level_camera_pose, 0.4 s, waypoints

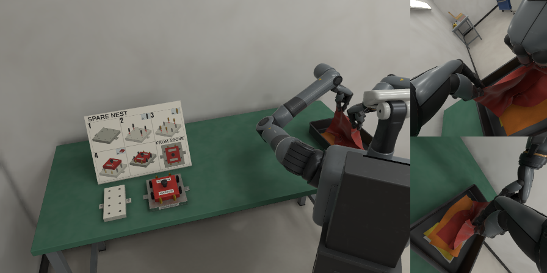R 615 807 1168, 22 98 0, -38 8 92, 0, tips 13 39 124, 24 49 124, 6 45 64, -14 43 57. L 598 798 1312, 3 100 -1, -97 3 -24, 0, tips 15 -41 124, 24 -52 125, 6 -45 63, -14 -43 56. Base. Camera 1778, -3 58 82, 100 6 0
R654702542522598500462508592000t500500500i500500500m500500500r500500500 L649699578503600499403503476000t500500500i500500500m500500500r500500500 B500500500

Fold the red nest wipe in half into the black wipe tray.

R654696539517599500462506592000t505516495i498487494 L648695576500600499403500476000t504484495i499515494
